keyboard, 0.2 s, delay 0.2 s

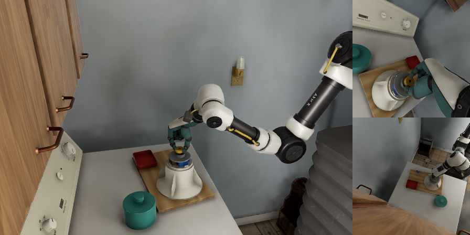R 10 467 795, 1 100 0, -83 1 56, 12, tips 15 28 124, 16 66 125, 6 44 66, -10 41 58, -21 40 53. Base. Camera 634, 0 40 91, 100 0 0

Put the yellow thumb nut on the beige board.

> q21 x12
